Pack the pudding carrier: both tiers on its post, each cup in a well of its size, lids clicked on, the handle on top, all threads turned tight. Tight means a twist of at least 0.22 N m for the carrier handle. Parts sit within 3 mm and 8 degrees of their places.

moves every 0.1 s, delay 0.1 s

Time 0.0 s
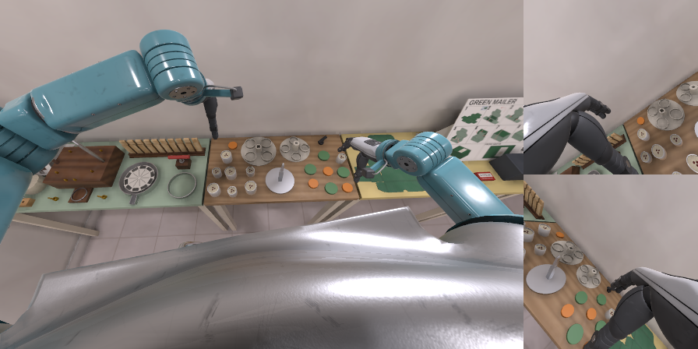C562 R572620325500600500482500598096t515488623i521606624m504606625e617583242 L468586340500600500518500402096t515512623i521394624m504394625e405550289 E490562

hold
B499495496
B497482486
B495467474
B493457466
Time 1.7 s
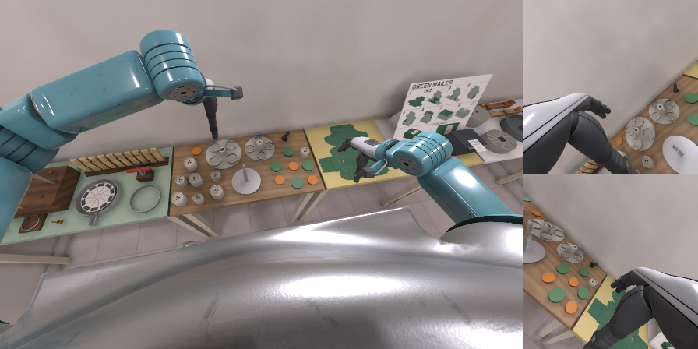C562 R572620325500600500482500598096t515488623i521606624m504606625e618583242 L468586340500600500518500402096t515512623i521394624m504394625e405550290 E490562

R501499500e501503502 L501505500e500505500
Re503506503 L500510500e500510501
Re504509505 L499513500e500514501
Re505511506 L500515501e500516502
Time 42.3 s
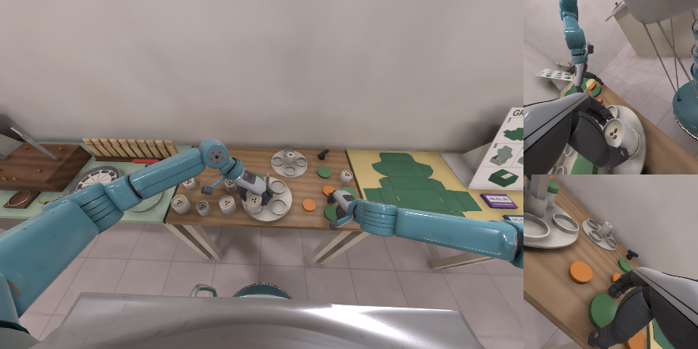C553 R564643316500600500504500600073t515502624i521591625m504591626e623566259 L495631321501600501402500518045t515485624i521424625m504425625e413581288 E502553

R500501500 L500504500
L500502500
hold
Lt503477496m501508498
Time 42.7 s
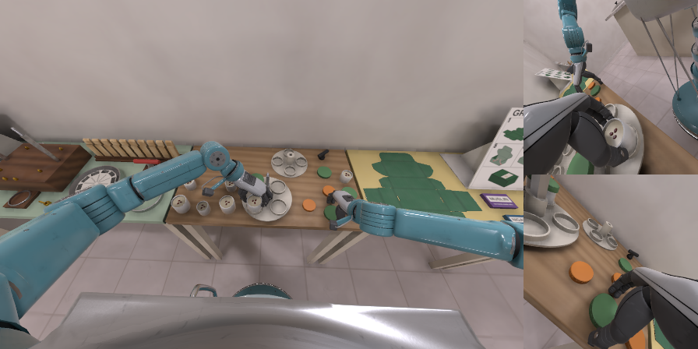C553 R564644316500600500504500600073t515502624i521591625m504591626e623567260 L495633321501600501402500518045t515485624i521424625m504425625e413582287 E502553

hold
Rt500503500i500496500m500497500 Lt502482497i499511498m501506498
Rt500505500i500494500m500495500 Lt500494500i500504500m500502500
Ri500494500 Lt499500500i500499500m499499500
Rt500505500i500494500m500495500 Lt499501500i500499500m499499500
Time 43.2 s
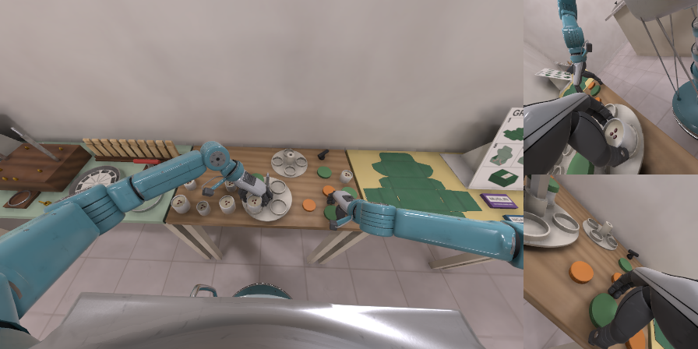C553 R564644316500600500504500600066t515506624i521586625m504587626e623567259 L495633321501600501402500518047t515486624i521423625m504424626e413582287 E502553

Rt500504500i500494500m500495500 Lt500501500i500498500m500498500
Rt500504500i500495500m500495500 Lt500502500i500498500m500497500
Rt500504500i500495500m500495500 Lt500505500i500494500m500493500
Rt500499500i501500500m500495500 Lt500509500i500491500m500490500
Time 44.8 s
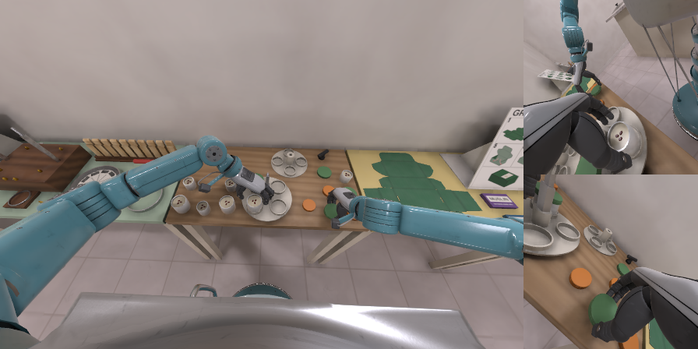C553 R561637315500600500499500600050t515513625i521578625m504577625e624564260 L493626321500600501402500518066t515494625i522413625m504412626e411579288 E502553

R451489486500488500500e481512523 L451498502499502500500
R449492485500488500500e476516524 L445504501499502500500
R449492485500489500500e472516526 L444504501
R448491485499489500500e468515526 L444505501500502500500
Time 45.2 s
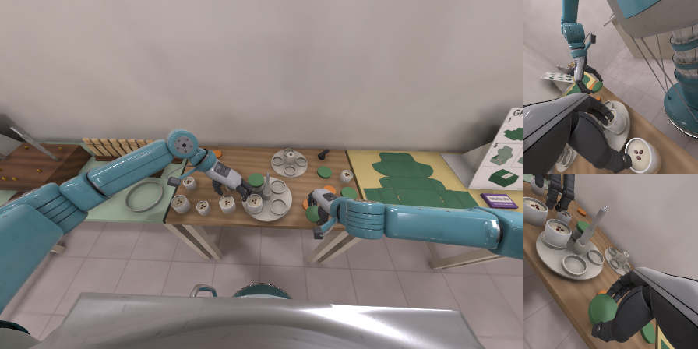C553 R542631309501600500482500598050t515513625i521578625m504577625e617568269 L474623321501600501402501520066t515494625i522413625m504412626e398575282 E502553

R448491487499488500500e464514526 L445505502500502500500
R448491493500488500500e461511527 L445505502499502501500
R448492500500488500500e459507527 L445505502499502501500
R451492512500489501500e461500525 L447504502499502501500
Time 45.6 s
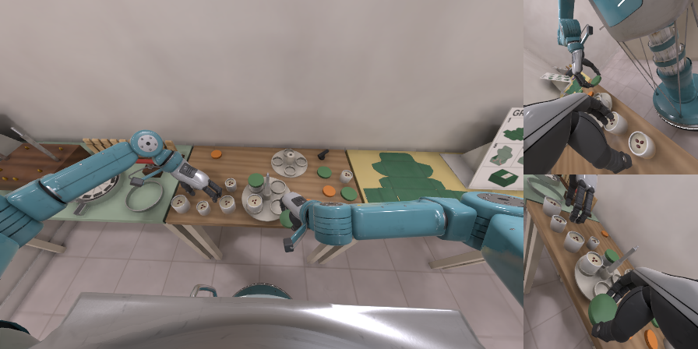C553 R517627304501600500464500593050t515513625i521578625m504577625e597575283 L447625322501600501403500524066t515494625i522413625m504412626e384569272 E502553

R456492524500489501500 L453504501500502501500
R463493533500489500500 L469505500
R470494535500490500500 L484506500
R482498525500493501500 L493505500
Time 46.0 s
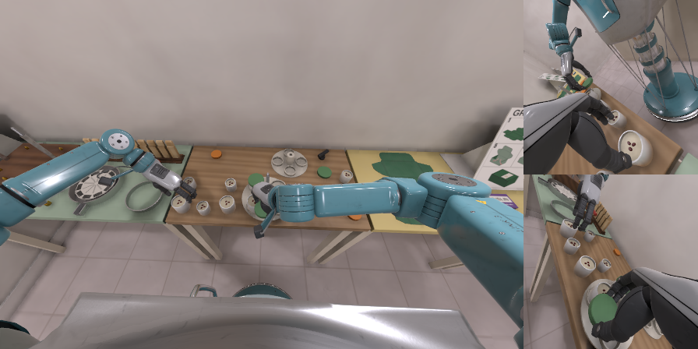C553 R500624313501600500451501587050t515513625i521578625m504577625e586573291 L431627323500600501403500526066t515494625i522413625m504412626e381567268 E502553

R492502512500496501500 L495504501
R497503505500498501500 L497502500
R497503504 L499501500
R498503503501499500500
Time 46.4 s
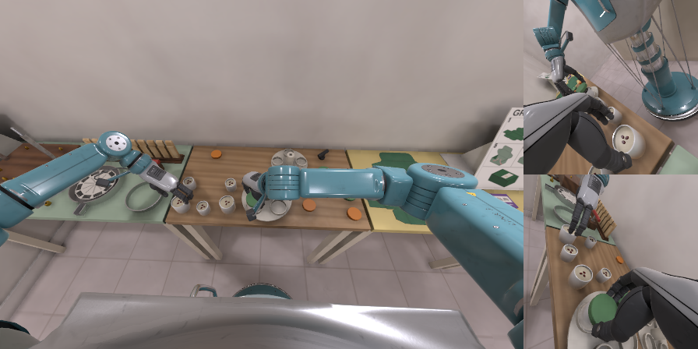C553 R495624320501600499444501583050t515513625i521578625m504577625e582571293 L428628323500600500403500526066t515494625i522413625m504412626e381567268 E502553

R499502502
L500500500
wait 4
L500500499
hold
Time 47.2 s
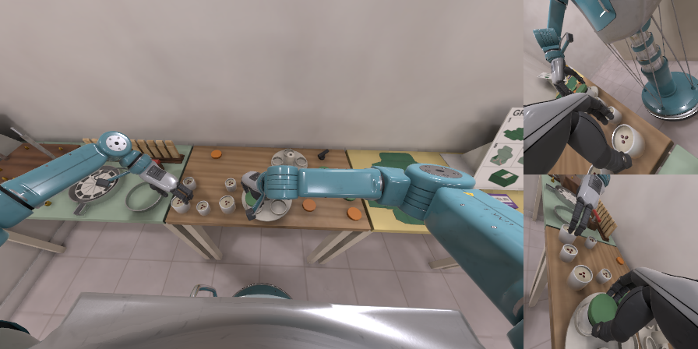C553 R494625321501600500443500582050t515513625i521578625m504577625e581571293 L428629323500600500403500526066t515494625i522413625m504412626e381567268 E502553

L500500499
hold
hold
R501503500499500501500 L500506501499501499500
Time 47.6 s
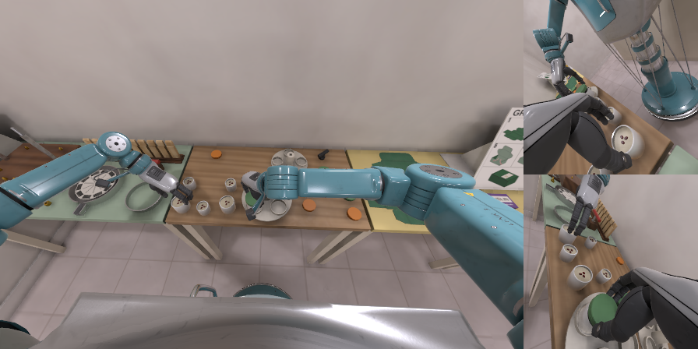C553 R494625321501600500443500582050t515513625i521578625m504577625e581571293 L428629322500600500403500526066t515494625i522413625m504412626e381567268 E502553

R501507500498500502500 L499512501
R501508500 L500516500
R500506500 L500517500
R500505500 L500513500
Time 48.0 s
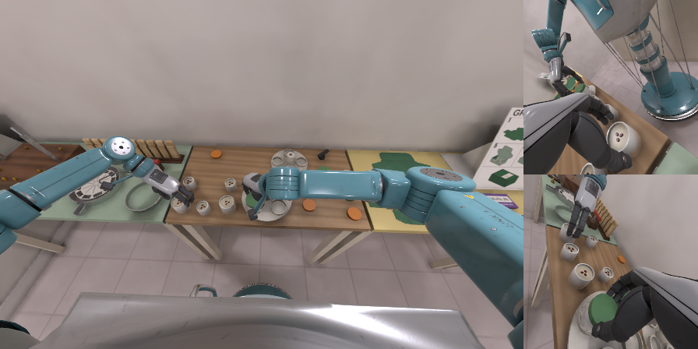C553 R494627321499600498443501582050t515513625i521578625m504577625e582572292 L428634322501600499404501526066t515494625i522413625m504412626e382569268 E502553

R500505500 L500508500
R500505500 L500504500
R500504500e500499501
hold
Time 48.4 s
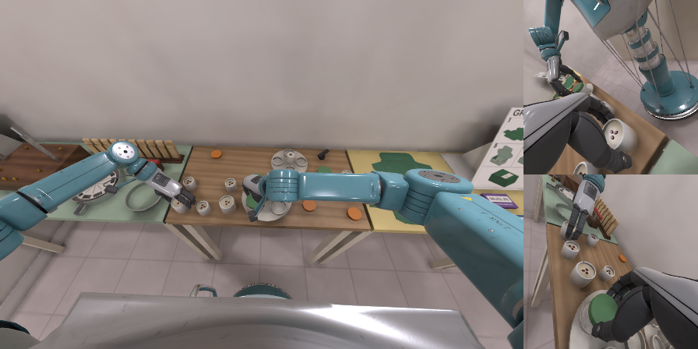C553 R494629321499600499443501582050t515512625i521578625m504577625e582573292 L428637322501600500404501526066t515494625i522413625m504412626e383571269 E502553

hold
R500501500t502535491i499477495m500487497 L500500501
R500500500t500512499i500492499m500496499
Rt500499500i500501500m500501500
R500499500t500499500i500501500
R500495499t500499500i500502500m500502500
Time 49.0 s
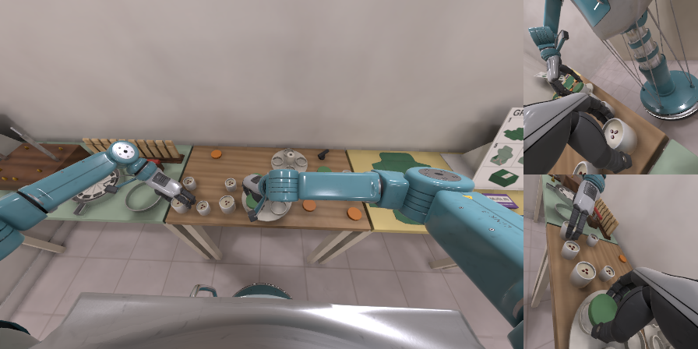C553 R494629321499600499443501582053t515511625i521579625m504578625e582573292 L428637322501600500404501526066t515494625i522413625m504412626e383571269 E502553

R500491499501499500500t500499500i500502500m500502500
R500491499t500495499i500505500m500505500
R500494499t501494499i500508500m500508500
R499498499500500499500t500497500i500506500m501506500
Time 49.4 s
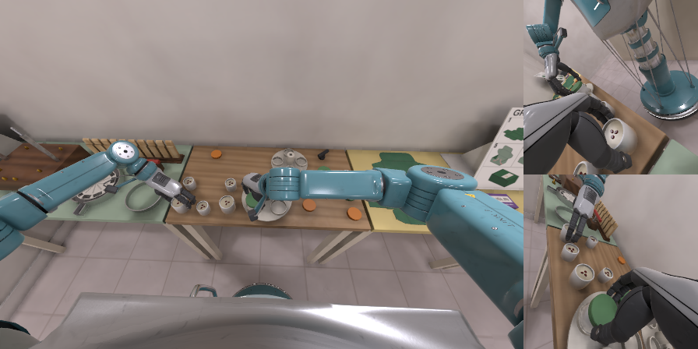C553 R494626321499600500443500582061t515507624i521583625m504582625e582571293 L428637323501600500404501526066t515494625i522413625m504412626e383571269 E502553

Rt500500501i500502500
R500500500t500502501i500499500
Rt500502500
hold
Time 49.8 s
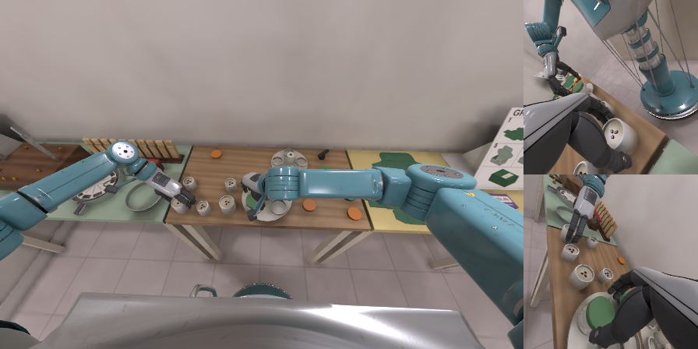C553 R494626321500600500443500582066t515506625i521587625m504587625e582571293 L428637323501600500404501526066t515494625i522413625m504412626e383571269 E502553

hold
Rt500504500i500494500m500494500 Lt501495500i500505500m500506500
Rt500509500i500489500m500489500 Lt501489500i500511500m500511500
Rt500512500i500488500m500488500 Lt500489500i500512500m500512500
Rt500511500i500489500m500489500 Lt500499500i500501500m500501500
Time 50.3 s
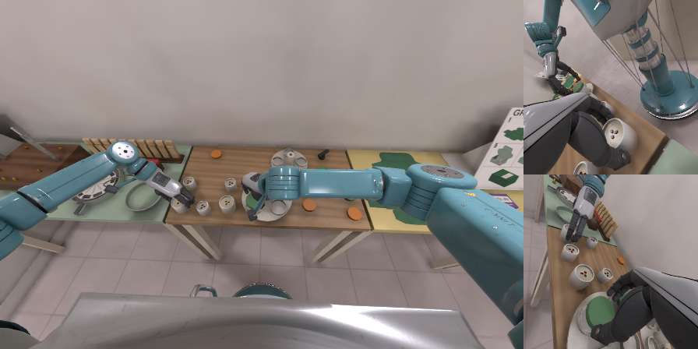C553 R494625321500600499443500582052t515512624i521579625m505579626e582571293 L428637323501600500404501526052t515487625i521420626m504420626e383571269 E502553

Rt500509500i500495500m500495500 Lt500489499i499507499m500503499
Rt500503500i500497500m500497500 Lt502472493i499517496m501508497
Rt500503500 Lt504457486i499528493m501515496
Rt500504499i500495499m500497499 Lt504460486
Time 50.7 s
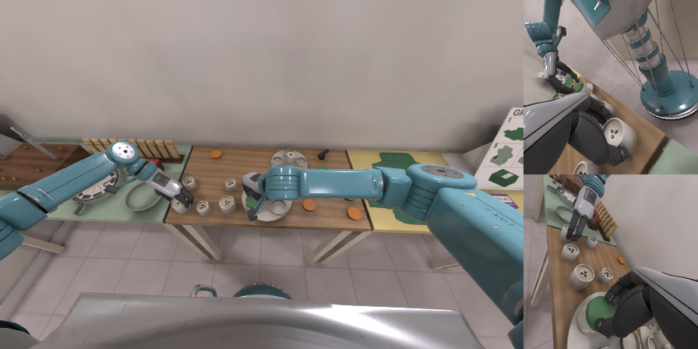C553 R494626321500600499443500582035t515521625i521572625m505572626e582571293 L428637322501600500404501526045t515483624i521422625m504423625e383571269 E502553

R500501500500499500500t500501500i500499500m500499500 Lt504460486i499530492m500516496
R499504500501499500500 Lt503464488i499526493m500515496
R500507499501499500500 Lt503469491i499523495m500513497
R500508499i500501500 Lt502474494i499519497m501510498
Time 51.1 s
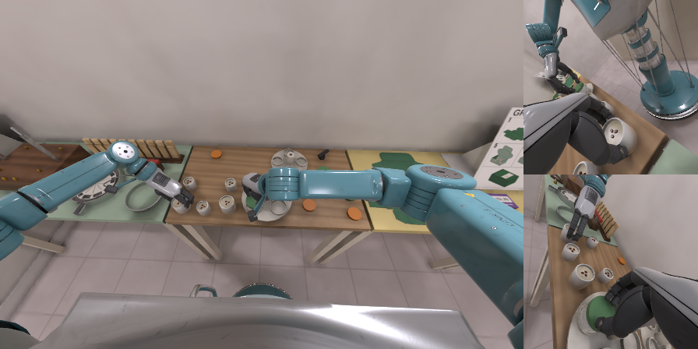C553 R494626321500600501442499581032t515523624i521570625m505570625e582572293 L428637323501600500404501526044t515482624i522422625m504423625e383571269 E502553

R501511498 Lt501479496i499515498m501508499
R502513498i500502500m499501500 Lt501483497i499513498m501507499
R502514498 Lt501486497i499511498m500506498
Lt501487498i500510499m500505499
Ri500502501 Lt501484497i500511498m500506498
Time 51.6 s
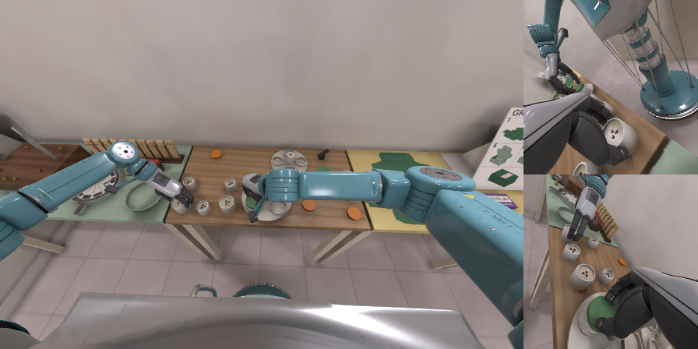C553 R494627321499600501441499581032t514523624i521570625m504570625e582572293 L428637323501600500404501526046t515484624i521423625m504424625e383571269 E502553

Rt502500501m500501501 Lt501477495i500516497m500508498
Rm500502501 Lt502473494i499518496m500509498
Ri501503501 Lt502471493i499519496m501510498
hold
L499500502t502472494
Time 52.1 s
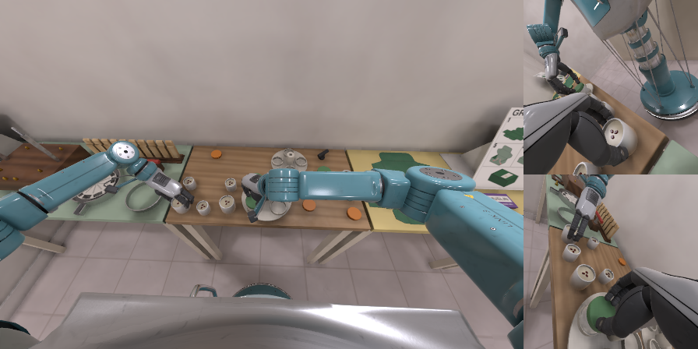C553 R494627321499600501441499581032t514523624i521570625m504570625e582572293 L428637323501600500404501526045t515484624i521423625m504424625e383571269 E502553

Rt503500500
Ri500503501 Lt502474495i499517497m500509498
Lt502476495i499515497m500508498
Ri500504501 Lt502478495m500507498
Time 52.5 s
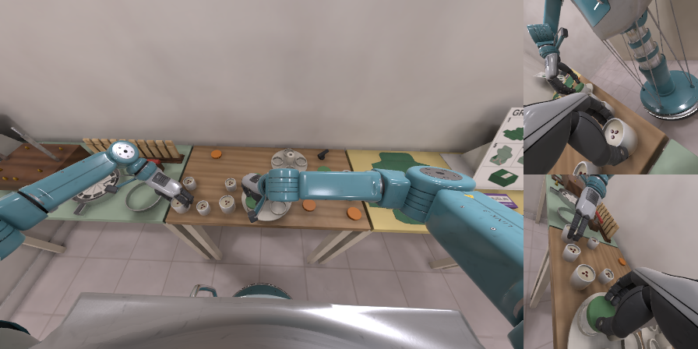C553 R494627321499600501441499581032t514523624i521570625m504571625e582572293 L428637323501600500404501526045t515484624i522423625m504424625e383571269 E502553

R502513499t503496500i500507500m501505501 L500499501t502479496i499514497
R502506499t503490501i501514500m501512501 L501491501t502480496
R501498500t503481501i500522500m501519501 L503481503500501500500t502478495
R500489501t503472500i500527498m501525500 L514474506t501476495i499515497
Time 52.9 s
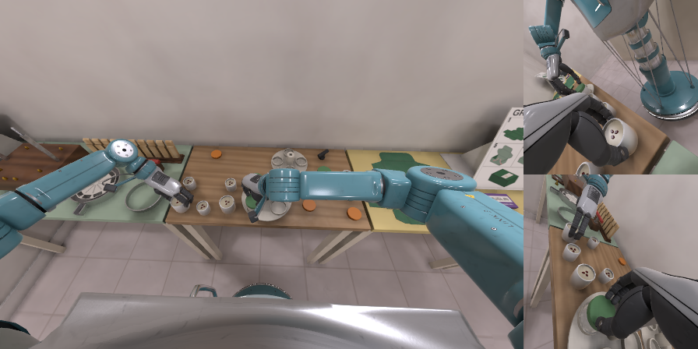C553 R494627320500600500441500581043t516519624i522578626m505576625e582572292 L428634323501600500404501526045t516484624i521423625m504424625e383570269 E502553

R502479502t499484499i500511499m500520498e503486506 L527471510500502500500t501475495m500508498e507493515
R511472507t498495499i500501500m499505499 L539475514500502500500t502474494i499517497
R522470513t498502500i500495501m499496500 L545482517499502500500
R533484519 L548486517499503500500
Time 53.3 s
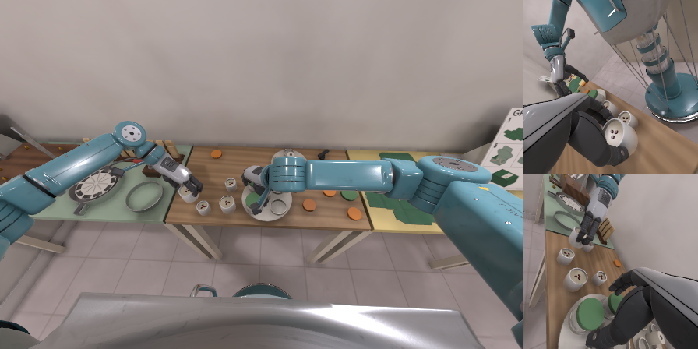C553 R497617323500600501442499581080t516500624i521594625m504596625e584567294 L441624328501600500404501529045t515484624i521423625m504424625e386568275 E502553

R541501523t499502500m500496500 L549485518
R545511525 L549485518501502500500
R545514526m500499500e529493486 L548485518501502499500t501475495i500516497
R544515526e525493487 L548486517500502499500
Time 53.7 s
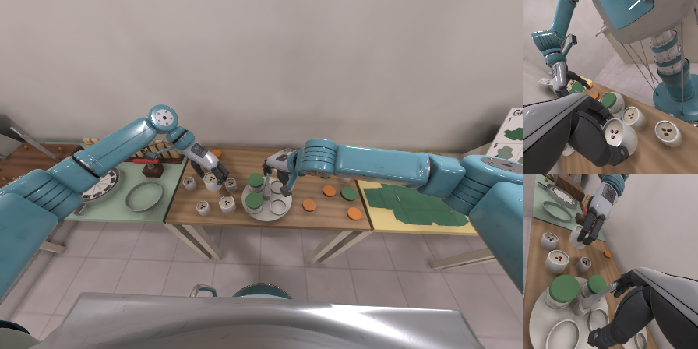C553 R515618332500600500441500581074t515503624i521591625m504591625e597563290 L462617335500600500405501533045t515484624i521423625m503424625e399570287 E502553

R544515525e521494487 L548485517500502500500t501477495
R544515525 L549485516500502500500i499515497m501507498
R544516525 L549485514501502500500t501478496
R544516525 L550486510501502500500t501479496i499514497
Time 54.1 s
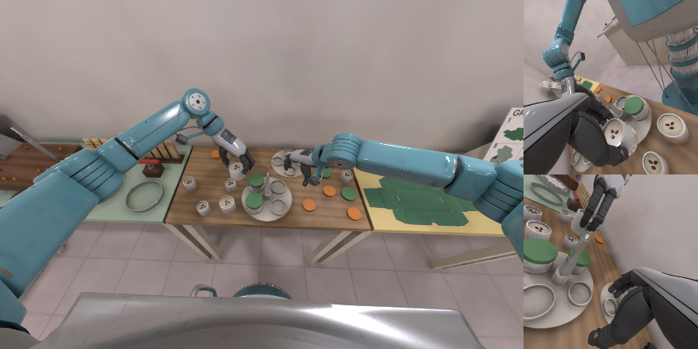C553 R533624343500600500441500581073t515503624i521591625m504591625e606560285 L483611342501600499406501535045t515484624i522423625m504424625e416568298 E502553

R544515525 L550485506500502499500e541487514
R545515525 L551487499500503499500t502478495e539488511
R544515525 L550492494t502477495i499515497e537492506
R542514524 L543510493501502500500e534501501
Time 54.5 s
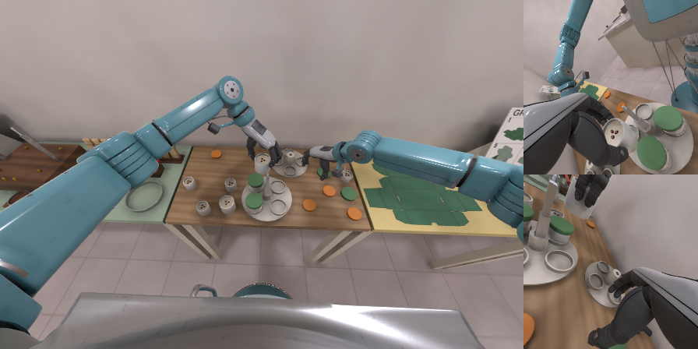C553 R553631354500600500441500581073t515503624i521591625m504591625e610559282 L505606344501600499408501539045t515484624i522423625m504424625e435562304 E502553

R537513521 L533529494501502500500t502474495i499517497m500509498e531508496
R524511513 L519541496500502499500t502473494
R511507507 L507542498500502499500
R504506503 L501531499t502475495
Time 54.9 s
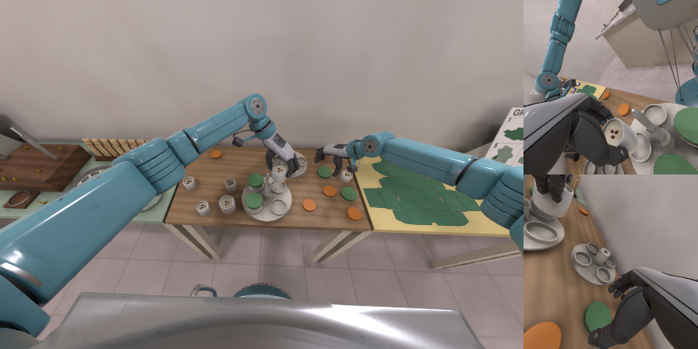C553 R566636361499600500442500581073t515503624i521591625m504591625e609561282 L516618342501600499409502542045t515484624i522423625m504424625e448565303 E502553

R503505502 L500517500501501500500
R502503501 L500509500
R501502501 L500506500t502477495i499515497m500508498
L500504500m500507498e501496502
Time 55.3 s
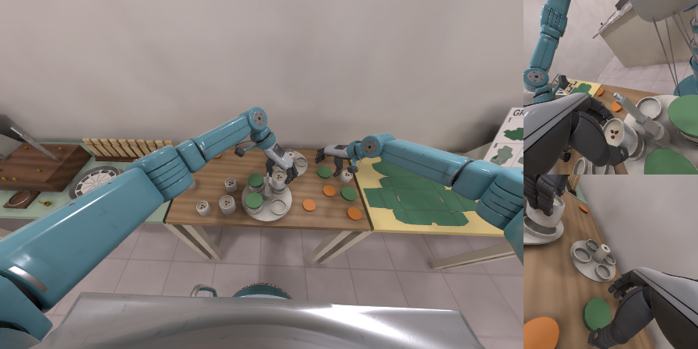C553 R567638362500600500442500581073t515503624i521591625m504591625e608562282 L517626341501600499410501543045t515484624i521423625m504424625e452568301 E502553

Lt502478496i499514497e500496503
hold
Li500515497
Lt502477495
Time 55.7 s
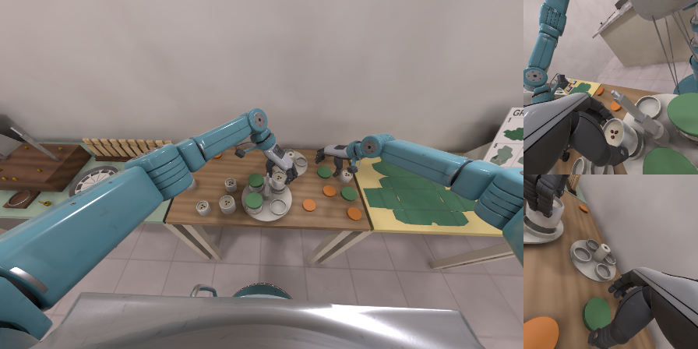C553 R567638362500600500442500581073t515503624i521591625m504591625e608562282 L517627342501600499410501543045t515484624i521423625m503425625e452567302 E502553

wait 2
Lt502475495m501508498
L500500499
hold
L500500499
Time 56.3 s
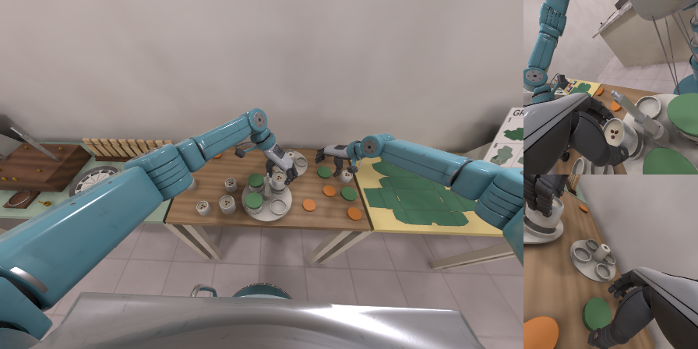C553 R567638362500600500442500581073t515503624i521591625m504591625e608562282 L517627341501600500410501543045t515484624i522423625m504425625e452567302 E502553

hold
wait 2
R500504499 L500503500
R500509499 L500506500
R500512500 L501508500e505497502
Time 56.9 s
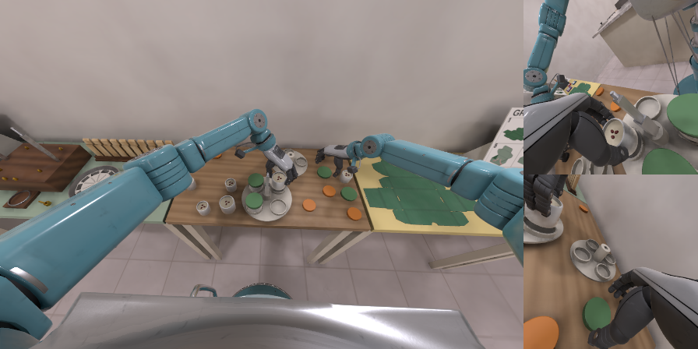C553 R567638362500600500442500581073t515503624i521591625m504591625e608563282 L517627341501600500410501543045t515484624i522423625m504425625e452568301 E502553

R499512500 L501507500
R500510499 L500507501500500501500
R500506500 L500507500
R500503500 L500506500e503498500
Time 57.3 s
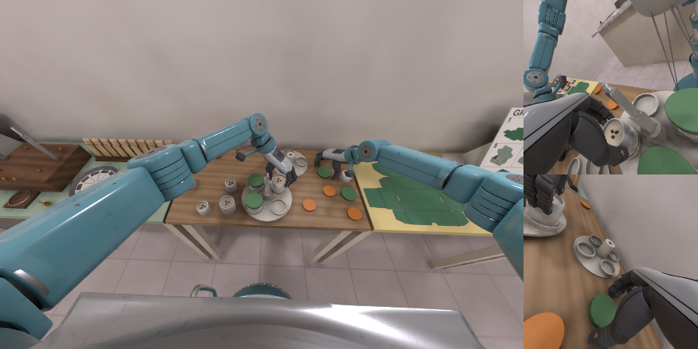C553 R567643362500600500441500581073t515503624i521591625m504591625e606565283 L517631341501600499410501543045t515484624i522423625m504425625e454567301 E502553

L500504500e502497501
L500502500e501498501
hold
hold
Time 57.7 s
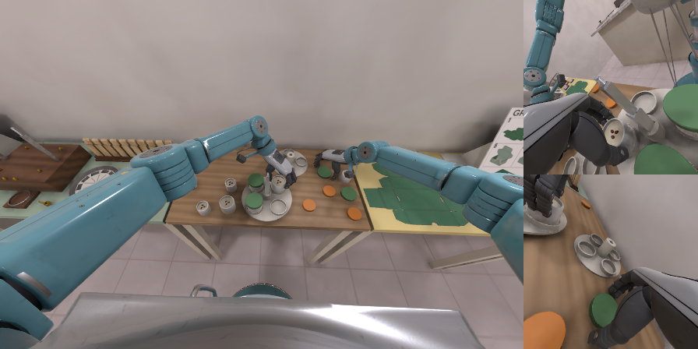C553 R567644362500600500442500581073t515503624i521591625m504591625e605566283 L517633341500600499410501543045t515484624i522423625m504425625e455566301 E502553

hold
Rt500506500i500495500m500495500 Lt501488498i499508499m500504499
Lt500501500i500501500m500501500
Rt500506500i500495500m500495500 Li500499500m500499500
Rt500505500i500495500m500495500 Lt500501500i500498500m500498500
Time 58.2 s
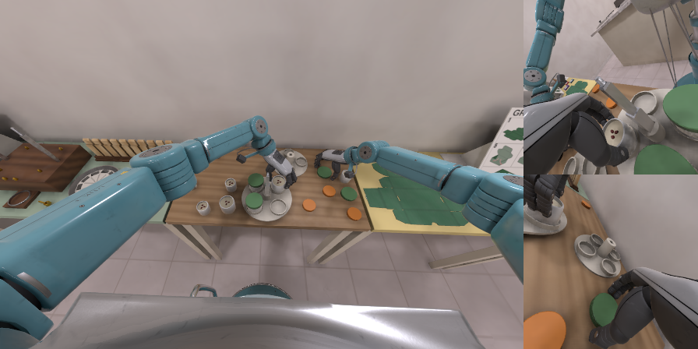C553 R567644362500600500442500581066t515507624i521588625m504587625e605566283 L517633341500600499410501543047t515485624i522423625m504424625e455566301 E502553

Rt500505500i500495500m500495500 Lt500501500i500498500m500497500
Rt500505500i500495500m500495500 Lt500502500i500497500m500497500
Rt500504500i500495500m500495500 Lt500508500i500492500m500492500
Rt500499500i499500500m500495500 Li500492500m500491500
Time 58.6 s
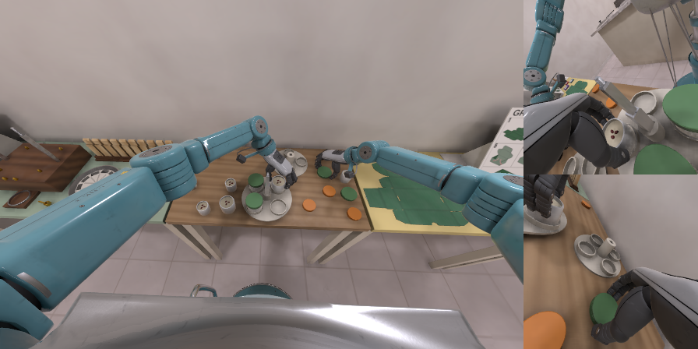C553 R567644362500600500442500581056t515512624i521583625m504582625e605566283 L517633341500600499410501543051t515487624i522421625m504421625e455566301 E502553

Rt501516498i499491499m500496499 Li499494500
Rt502533493i499480497m500491498 Lt500502500
Rt504546486i500472493m500487496
Rt504543486m500486496
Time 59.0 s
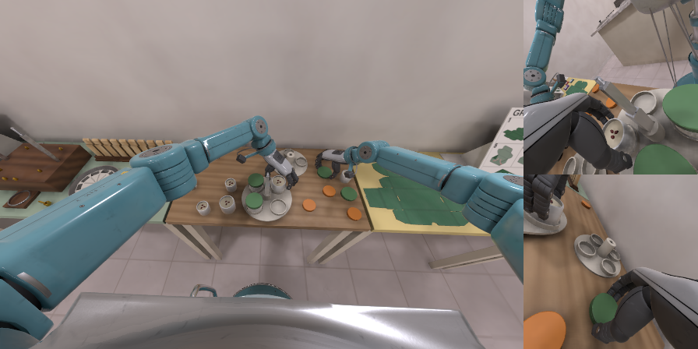C553 R567644362500600500442500581051t515514624i521581625m504580625e605566283 L517633341500600499410501543067t515495624i521413626m504413625e455566301 E502553

R499495500t504544486i499469493m501483496 L500495500
R497487499 L500486500
R488481495500501500500t504544485 L497475502500498500500
R472480488 L493465504500496500500e476485509
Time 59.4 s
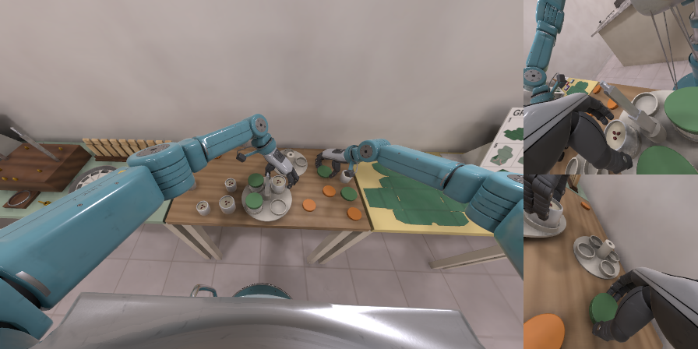C553 R566640362500600500442500581050t515514624i521580625m504579625e607563282 L517629341500600500410500543067t515495624i521413626m504413625e451565303 E502553

R459482483 L482466511500494500500e472483509
R454483481 L468477519499493500500
R453483480e496494506 L456491518499493500500
R453482480 L450501509500493500500
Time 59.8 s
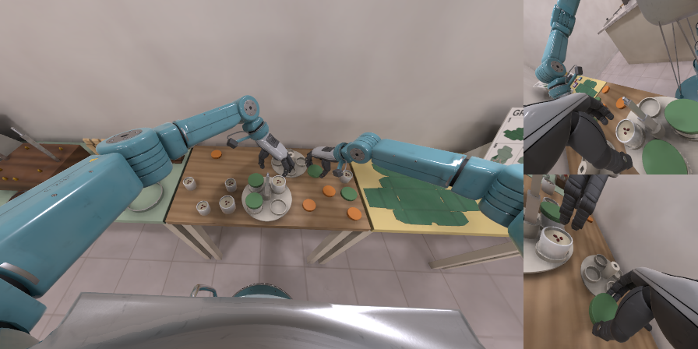C553 R551633356500600501442500582050t515514624i521580626m504579625e608560283 L509617346500600499406500535067t515495624i521413626m504412625e442560305 E502553

R452481480 L450507493500492500500
R452482480 L454509476500492500500
R454484481 L459510464500493500500e437505477
R457486482 L463509459500493500500
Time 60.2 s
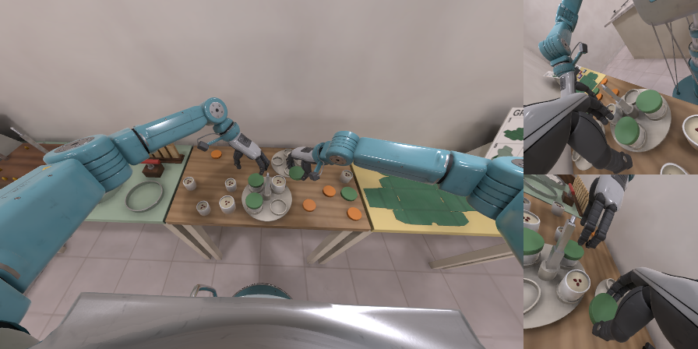C553 R531625347500600501442500582050t515514624i521580626m504579625e603560287 L489619344500600500403500524067t515495624i521413626m504413625e419563301 E502553

R467492486 L467509458499493500500
R482502492 L470511459499493500500
R494507497 L478511469499495500500
R498508499 L488511484499497500500
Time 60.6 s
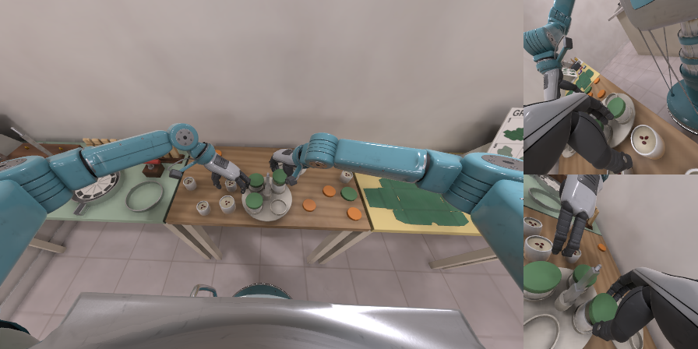C553 R517622341500600500442500582050t515514624i521580626m504579625e597562291 L474624326500600500401500514067t515495624i521413626m504413625e396563288 E502553

R499506500 L496511495
R500504500 L499509499500499500500
L500505500
R500500500500501500500 L500503499
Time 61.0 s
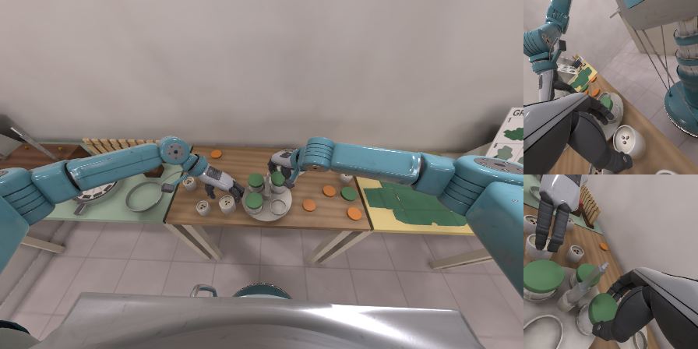C553 R516625341500600500442500582050t515514624i521580626m504579625e596563290 L470628322500600500401500510067t515495624i521413626m504412625e392565284 E502553

hold
hold
L500500500
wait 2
R500504500499500501500 L500506501
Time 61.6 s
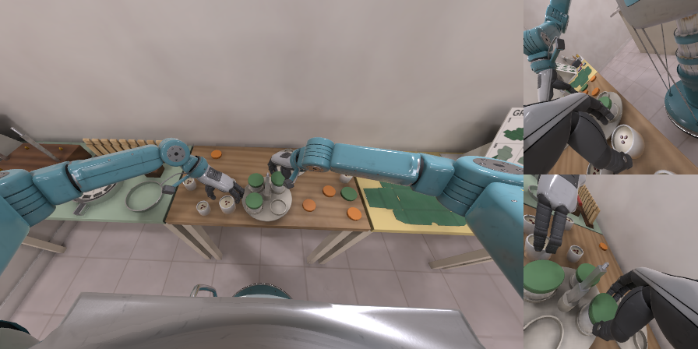C553 R516625341500600500443500582050t515514624i521580626m504579625e596563290 L470629322500600500401500510067t515495624i521413626m504412625e392565284 E502553

R500507501498500502500 L500513501500499500500
R501507501 L500517500
R500506500e499499501 L499516500
R500506500 L500513500
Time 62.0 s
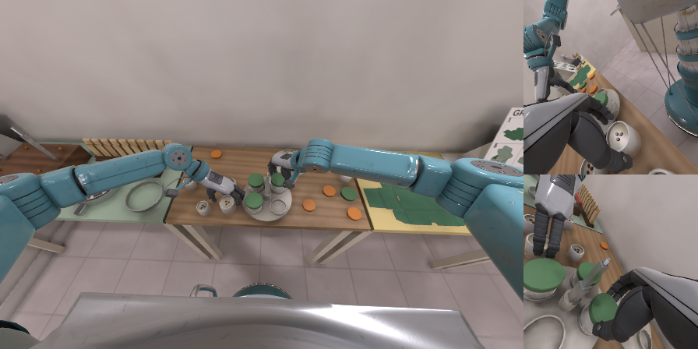C553 R516627341498600498443500582050t515514624i521580626m504579625e596564290 L470634322500600500400500509067t515495624i521413626m504413625e393567284 E502553

R500505500 L500509500
R500505500
R500504500 L500501500
hold
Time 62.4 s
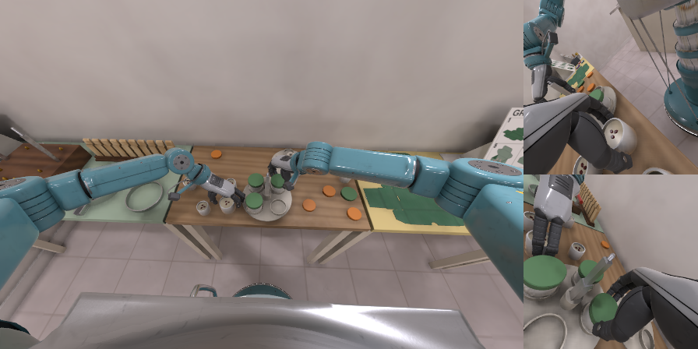C553 R516629341498600499443500582050t515514624i521580626m504579625e595565290 L470637322500600500400500509067t515495624i521413626m504412625e394569284 E502553

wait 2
R500502500t504535491i499477495m500488497
R500501500t501512498i500492499m500496499
Rt500499500i500501500m500501500
R500500500t500499500i500501500
R500495499501499499500t500499500i500502500m500502500
R500491499t500499500i500502500m500502500
